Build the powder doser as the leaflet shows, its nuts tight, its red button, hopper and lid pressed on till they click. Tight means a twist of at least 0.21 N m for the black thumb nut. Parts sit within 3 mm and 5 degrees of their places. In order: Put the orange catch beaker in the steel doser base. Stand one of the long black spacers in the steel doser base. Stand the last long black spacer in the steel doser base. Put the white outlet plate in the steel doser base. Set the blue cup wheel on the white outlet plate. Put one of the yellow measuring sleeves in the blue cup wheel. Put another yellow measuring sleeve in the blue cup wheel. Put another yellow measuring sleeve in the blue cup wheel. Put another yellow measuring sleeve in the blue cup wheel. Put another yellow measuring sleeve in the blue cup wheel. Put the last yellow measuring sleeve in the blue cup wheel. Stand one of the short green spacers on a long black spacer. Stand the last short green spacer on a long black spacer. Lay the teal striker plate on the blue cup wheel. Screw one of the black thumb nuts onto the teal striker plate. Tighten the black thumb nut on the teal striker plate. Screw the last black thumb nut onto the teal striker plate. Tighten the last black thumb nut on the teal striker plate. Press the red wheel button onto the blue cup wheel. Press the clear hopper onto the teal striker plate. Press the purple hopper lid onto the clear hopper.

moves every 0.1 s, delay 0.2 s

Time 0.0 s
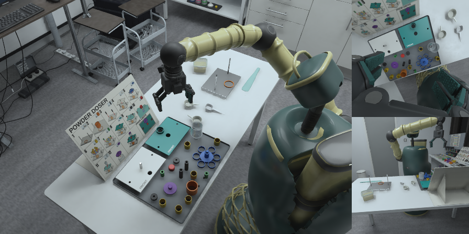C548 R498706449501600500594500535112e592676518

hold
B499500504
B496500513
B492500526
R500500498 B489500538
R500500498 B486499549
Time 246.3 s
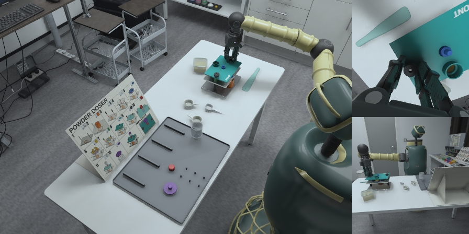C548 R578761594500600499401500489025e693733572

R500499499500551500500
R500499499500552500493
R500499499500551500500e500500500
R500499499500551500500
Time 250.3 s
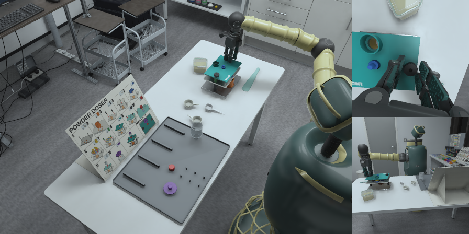C548 R578761594500600499556501583035e693732572

R500499499500450500500
R500500499500450500500e498503501
R500499499501449500500
R500499499501449500500
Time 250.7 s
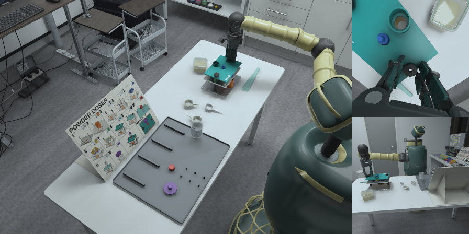C548 R578760594500600499482501598035e693732572

R500499499500449500500
R500499500500449500500e498504501
R500499500500449500500
R500500499500450500500
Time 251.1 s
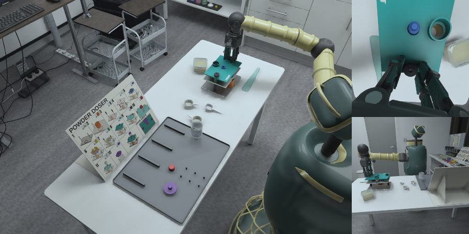C548 R578760594500600499417501556035e693733572

R499499499501450500500
R499499499501453500500
R500500499500470500500
R500501499500494500488e501503500
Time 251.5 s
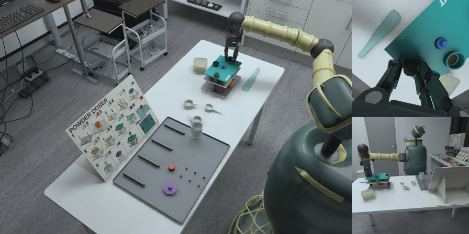C548 R578760594501600500401500484035e692732572

R500500499500521500500
R500499500500541500500
R500498500500549500500e501501500
R500498500500551500496
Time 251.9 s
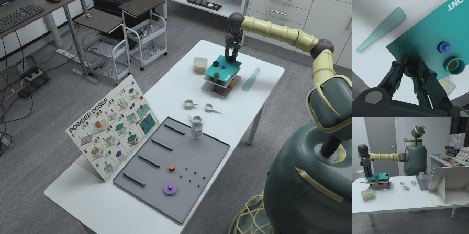C548 R578761594500600500400500507025e693732572

R500498500500551500500
R500498499500551500500
R500498499500551500500e500500500
R500498499500550500500
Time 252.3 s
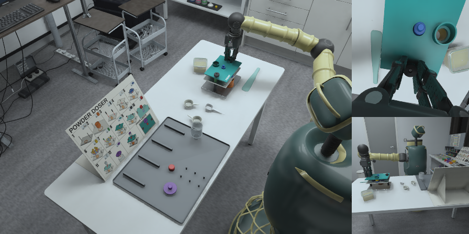C548 R578761594500600500434501576025e693732572

R500498499500550500500
R500498499500551500500
R500498499500551500500e500500500
R500498499499550500500
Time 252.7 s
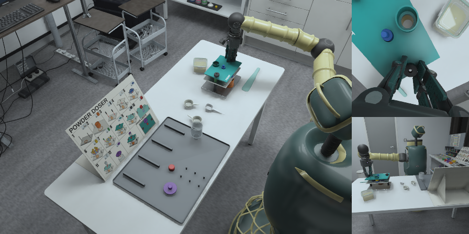C548 R578761594500600500507500600025e693731572

R500498499499550500500
R500498499500551500500e500499500
R500498499500551500500
R500498499500551500500
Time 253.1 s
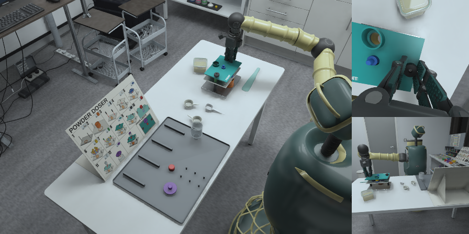C548 R578761594500600500575500567025e693731572

R500498499500551500500e501501500
R500498499500548500500
R500498500499530500504
hold
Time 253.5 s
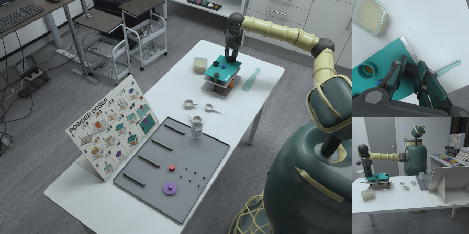C548 R578761594501600500600499498025e693731572

hold
hold
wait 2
R500498499501502500510
R500498499501502500509
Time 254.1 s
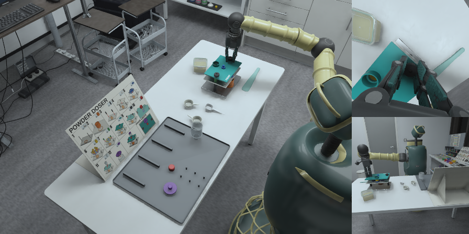C548 R578761594501600499599499490025e693731572

hold
hold
R499495500
R500487499
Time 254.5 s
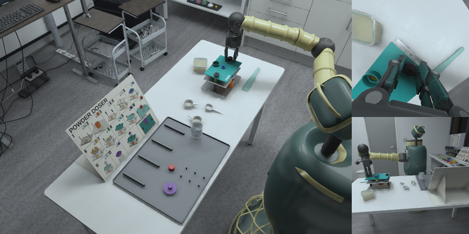C548 R578760594501600500599499488034e693731572

R499480497500499500500
R497479493500498500500
R493485487500497500500
R489495479500496500500
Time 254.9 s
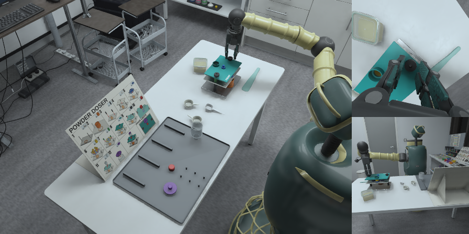C548 R577753593500600500599500490034e691728572

R485501469500496500500e490499502
R480502460500495500500e486499503
R476501454500494500500
R475499452500494500500
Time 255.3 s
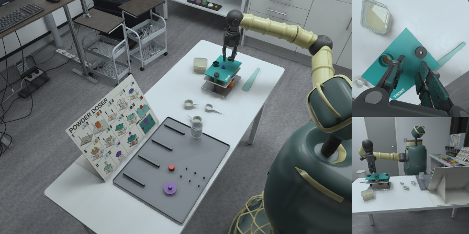C548 R571753580500600500600500496034e687727573

R476499452499494500500
R476500452499494500500e475491502
R476501452499494500500e473493502
R475501452499494500500e471491501
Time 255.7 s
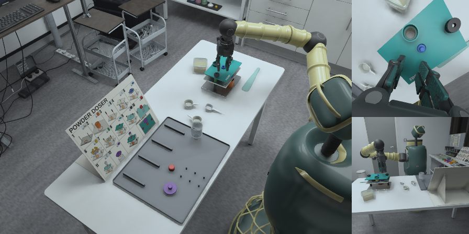C548 R560753559501600500600499506034e676722573

R476502452500494500500e469487499
R476503452500494501500e468488498
R476504452499494501500e466491498
R475505453499494500500e463490497
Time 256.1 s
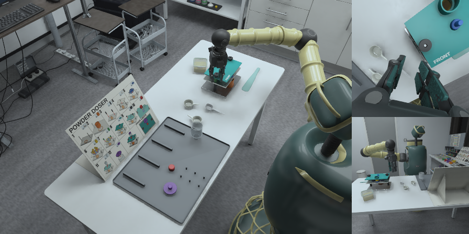C548 R549754538500600501599499515034e663717573

R475505453499494500500e461489495
R475505452499494500500e460489493
R476505452500494500500e459491492
R476505452500494501500e458492490
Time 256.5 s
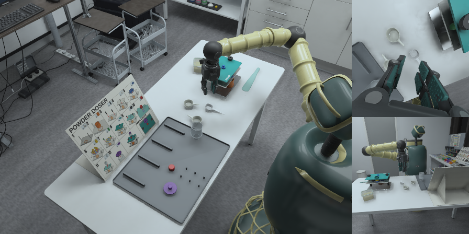C548 R539756517501600500597499524034e645712571

R476505453499494501500e459492489
R476505453499494500500e457492487
R476505453500494500500e456491484
R476505452500494501500e456493482
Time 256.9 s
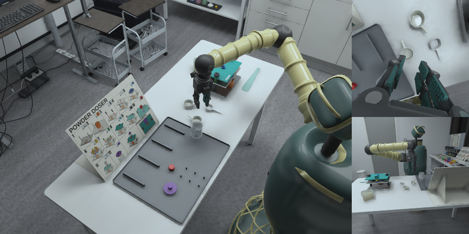C548 R528758496501600500594499533034e626708566

R476505453499494501500e456495480
R476507454499494500500e456497479
R476510454499494500500e456498477
R476512454500494501500e457500476
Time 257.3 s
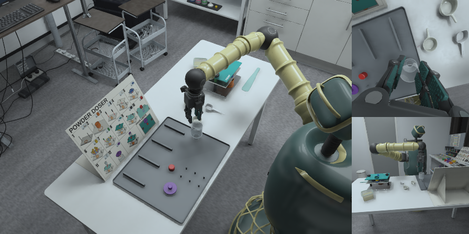C548 R517761475501600500591499542034e605705557

R477514455500494501500e458502474
R477517455499494501500e460505474
R477520457499494500500e461507473
R478523458500494500500e462508472
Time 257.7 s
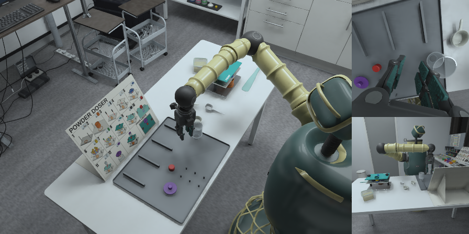C548 R507768455501600500587499550034e586706545

R479524459500494501500e464511472
R480524461500494501500e467512473
R483521467499495501500e473510476
R487515476499496501500e481509483
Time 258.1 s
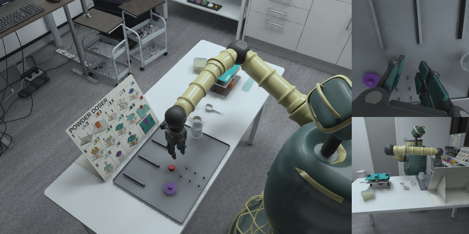C548 R498778436501600500582499558034e569710532

R493509487
R497503496
R499500500
hold
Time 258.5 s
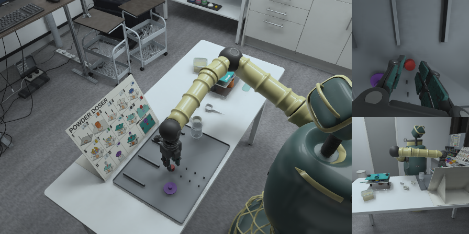C548 R494783429501600500579500561034e564712527

hold
R500500500
hold
R501500500
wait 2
R500500500
hold
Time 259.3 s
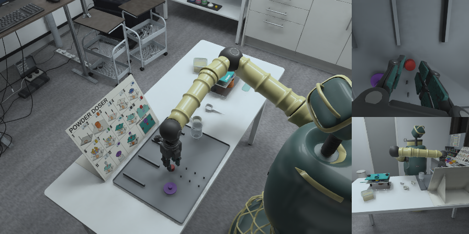C548 R494783429500600500579500561034e564712527

R500501500
R500507499
R500514498
R500516499e496509499
R501513500e497509500
R501508500e499505501
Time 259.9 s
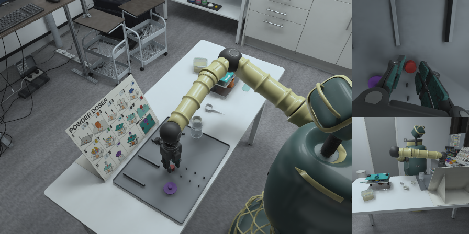C548 R494787429500600500579500561034e563714527

Re500500500
hold
R500499500501500500484
hold
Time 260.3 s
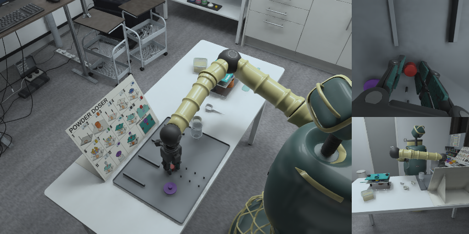C548 R494790429500600500579500561034e563715527

hold
hold
R500499500
R500491500e502499502
R501482502500499500490e504495503
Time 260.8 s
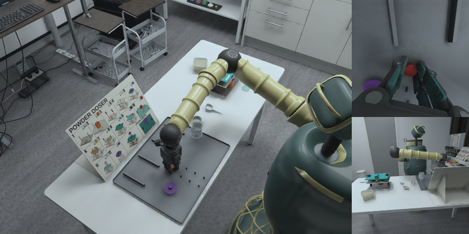C548 R494789429500600500579499561024e563715527

R505477510e510490508
R509475518500498500500e517488514
R514477528e524491522
R516478536500498499500e530491527
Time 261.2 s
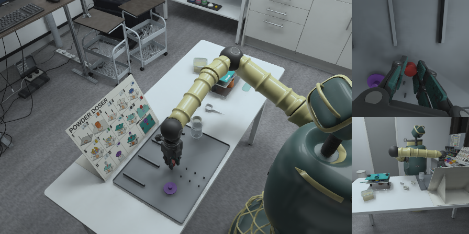C548 R496780433500600500578500562024e567711530

R518478540500498499500e533493529
R519478542500498500500e535496529
R520479543500498500500e537496528
R521481544501498499500e538496526
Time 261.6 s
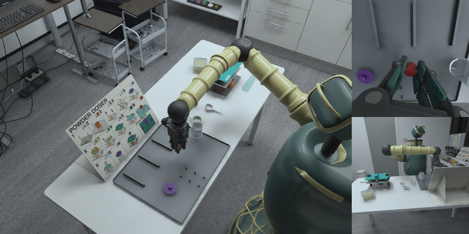C548 R504770451500600500576500565024e582708543

R521484545501498499500e539497525
R520487545500498499500e540501525
R521489546500498499500e540504524
R522492547501497499500e541506523
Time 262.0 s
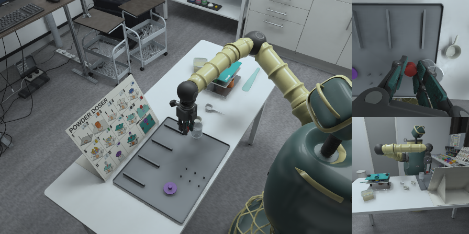C548 R513763470500600500574500567024e600708555

R521495547e541507521
R521498547501498500500e541509519
R522499547500498500500e542510518
R522499547500498499500e541510516
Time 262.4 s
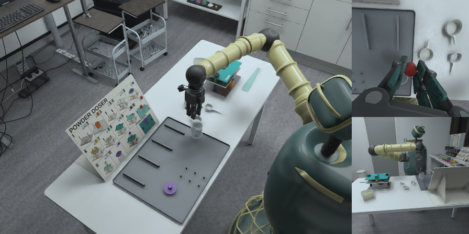C548 R523761492500600500572500570024e619711565

R521498547501498499500e541510514
R521497546501498500500e540509511
R521494546501498500500e539508509
R521492546501497500500e538509508
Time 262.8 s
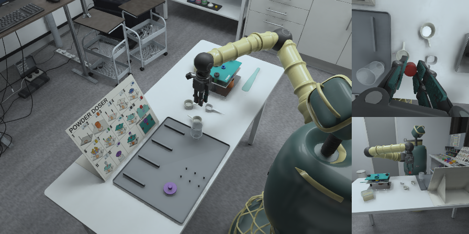C548 R533760513500600500570500572024e638716571

R521491546e536508506
R521490546500498499500e534505504
R521489545500498499500e531506503
R521489546501498500500e530507502
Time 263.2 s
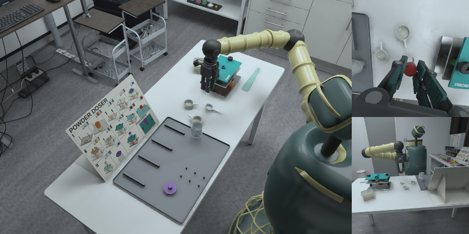C548 R542756533500600499567500574024e654719574

R521491546501498500500e528507501
R521493546501498499500e526508501
R521494546501498499500
R521496546501498500500
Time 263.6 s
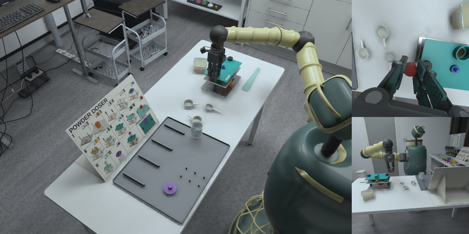C548 R552752554500600499564500577024e667723574

R520497545501498500500
R519499541501498500500e519507499
R514500531501498500500e512508500
R509500521
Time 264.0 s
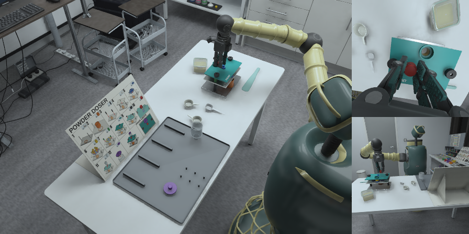C548 R561751574500600499562500579024e678726574

R504499510
hold
hold
R499500499
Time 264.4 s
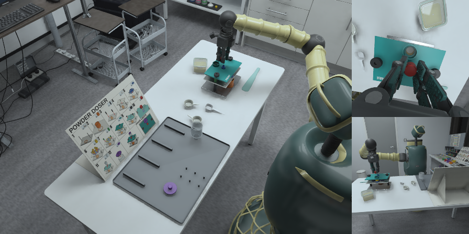C548 R564751580500600500561500579024e680727574

hold
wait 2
R499499499
hold
hold
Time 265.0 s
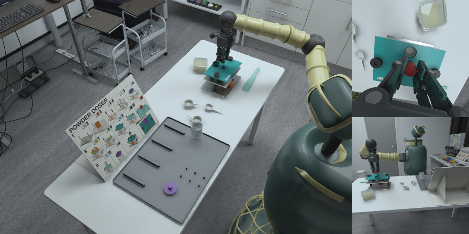C548 R564751580500600500561500579024e679727574

hold
R503503494
R507508489
R507510490
R504509494499500500500
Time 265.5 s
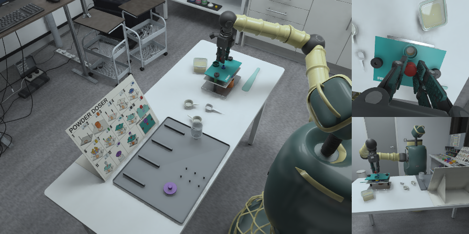C548 R565752578500600500561500579024e681728574

R501508497
R500507499
R500507499
R500508499
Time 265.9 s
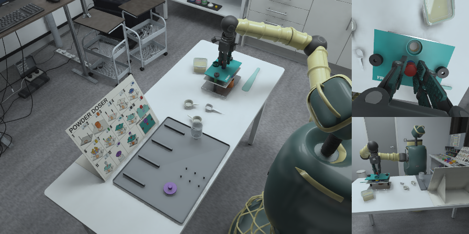C548 R566756576500600500561500579024e683729574

hold
R499501500
hold
hold
